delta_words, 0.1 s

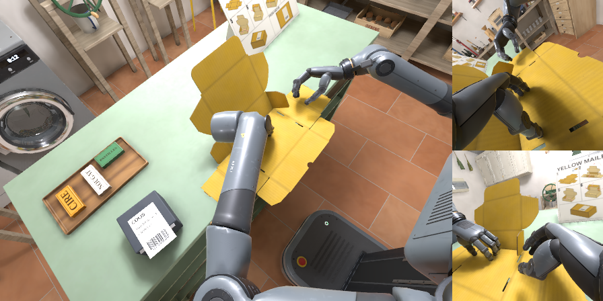R 205 582 514, -56 63 -54, -75 -10 66, 28, tips 17 25 124, 26 69 124, 6 69 124, -15 69 121. L 52 628 377, 1 100 2, -65 2 -76, 81, tips 17 2 123, 28 -95 125, 6 -96 125, -17 -95 121. Base. Camera 646, -7 87 48, 100 8 0

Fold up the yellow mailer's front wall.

R right 12 up 2 near 5 tipaway 7 ccw 6 tipleft 2 open 1t500500500i500500500m500500500r500501500 L down 13 near 2 tipnear 1 open 4t501500500i500500500m500493501r500499500 B500500500
